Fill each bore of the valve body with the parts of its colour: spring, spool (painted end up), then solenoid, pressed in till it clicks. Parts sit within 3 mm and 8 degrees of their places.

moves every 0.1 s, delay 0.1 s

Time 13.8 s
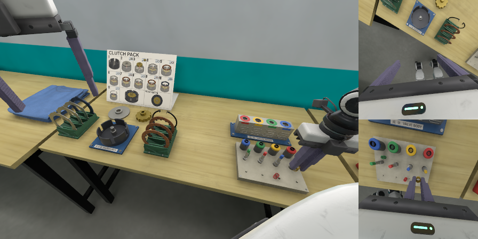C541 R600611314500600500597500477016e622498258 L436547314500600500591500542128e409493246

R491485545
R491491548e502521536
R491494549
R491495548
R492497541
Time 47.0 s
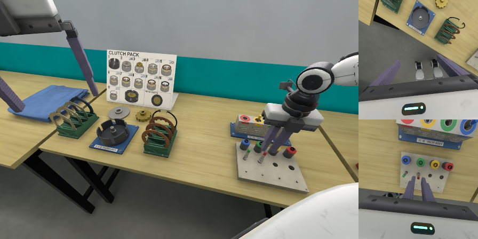C541 R579607326500600500597500477020e617498276 L436546314500600500591500542128e409493246

hold
R500514500
R500526500
R500523500
R500512501
hold
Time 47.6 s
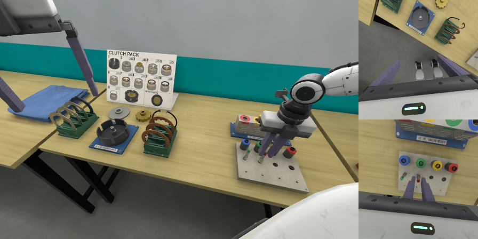C541 R579614326500600500597500477020e618502279 L436546314500600500591500542128e409493245

hold
R500500500500500500486
hold
hold
hold
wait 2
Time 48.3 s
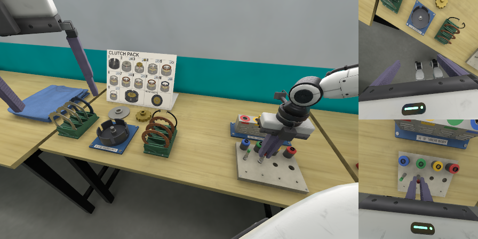C541 R579615327500600500597500477009e618503280 L436546314500600500591500542128e409493246

hold
R500500500500500500496
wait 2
R500491500
R500480501
R500466504e496484487
R499457509
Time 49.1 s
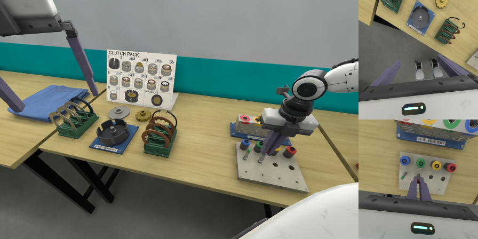C541 R579610327500600500597500477008e618501278 L436546314500600500591500542128e409493246

R498460520
R498469531
R497481541e491506525
R496490548e486507533
R496493551e482507536
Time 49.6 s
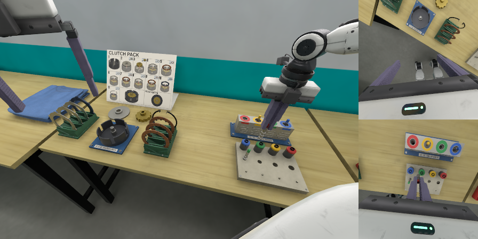C541 R578592343500600499597500477008e615499281 L436547314500600500591500542128e409493246

R496494551e478505534
R496495549
R496497546
R497502534
R499507520
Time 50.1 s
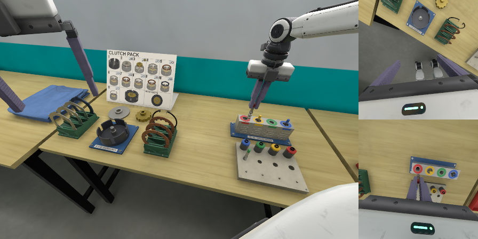C541 R576590369499600499597500477008e602502300 L436547314500600500591500542128e409493245

R500507509
R500505503
hold
hold
hold
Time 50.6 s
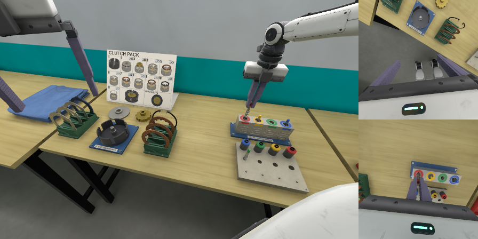C541 R576593372499600500597500477008e599504304 L436547314500600500591500542128e409493246

R501506500
R501511500
R501514500
R500515500
R500519499
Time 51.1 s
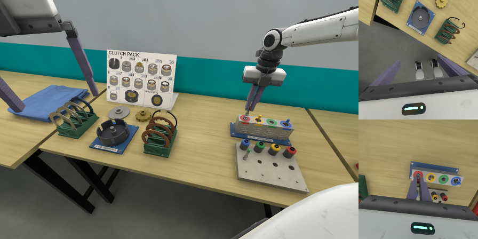C541 R576598372500600500597500477008e599506305 L436547314500600500591500542128e409493246

R500521499
R500518499
R500512500500500500512
R500506500
hold
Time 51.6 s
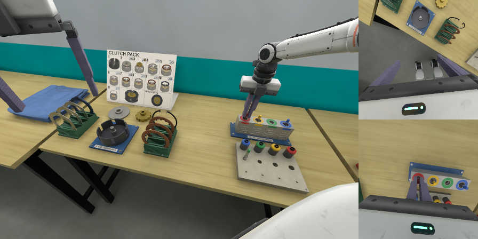C541 R576607372499600501597501477008e599509307 L436547314500600500591500542128e409493246

hold
hold
hold
hold
hold
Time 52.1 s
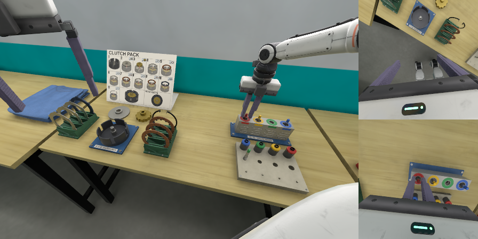C541 R576607372499600500597501477020e599509307 L436547314500600500591500542128e409493246

hold
R500491499
R499482496
R497477485e506484486
R494478473e511482480
R490488461
